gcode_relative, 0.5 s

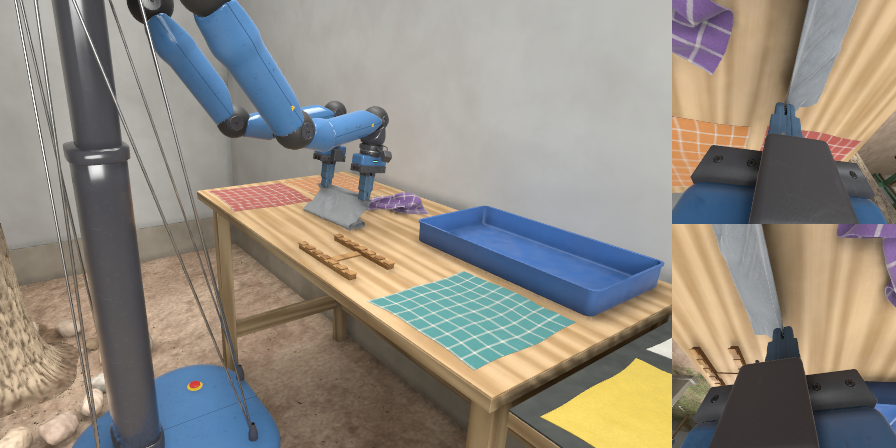R 571 -70 85, -14 -1 -99, 99 7 -14, 2. L 559 124 85, -13 -1 -99, -99 -7 13, 2. Base. Camera -263 -1201 478, 52 79 -32, 84 -54 1

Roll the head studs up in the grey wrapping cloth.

T1 G91 G1 X3.9 Y0.2 Z2.8 A-0.3 B2.0 C0.0 S4.1
T2 G91 G1 X3.7 Y0.1 Z2.6 A0.1 B2.1 C-0.1 S0.0
